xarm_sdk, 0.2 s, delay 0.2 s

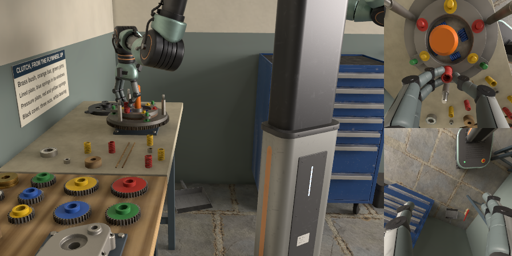R 302 -339 227, 0 0 -100, 0 100 0, 126, tips 0 -75 146, 12 74 147, -12 74 147. L 422 319 116, 6 2 -100, -87 -50 -6, 12, tips 0 15 145, 12 -14 146, -12 -14 146. Base. Camera -804 709 455, 83 -45 -32, -47 -88 1
right.set_servo_cartesian([301.9, -338.6, 227.0, -179.9, 0.1, 180.0])
right.set_gripper_position(850)
right.move_thumb(0.0, -74.9, 145.6)
right.move_index(11.5, 73.7, 146.7)
right.move_middle(-11.5, 73.7, 146.7)
left.set_servo_cartesian([422.1, 319.4, 115.5, -176.6, -0.8, -60.1])
left.set_gripper_position(78)
left.move_thumb(0.0, 14.6, 145.0)
left.move_index(11.5, -14.1, 146.1)
left.move_middle(-11.5, -13.9, 146.2)
base.move(0.0, 0.0, 0.0)

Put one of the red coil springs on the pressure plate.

right.set_servo_cartesian([301.4, -338.8, 227.0, -179.9, 0.1, 180.0])
right.move_index(11.5, 73.6, 146.8)
right.move_middle(-11.5, 73.6, 146.8)
left.set_servo_cartesian([421.8, 319.1, 112.9, -176.6, -0.9, -60.1])
left.set_gripper_position(0)
left.move_thumb(0.0, 4.5, 140.9)
left.move_index(11.5, -6.0, 143.1)
left.move_middle(-11.5, -5.8, 143.1)
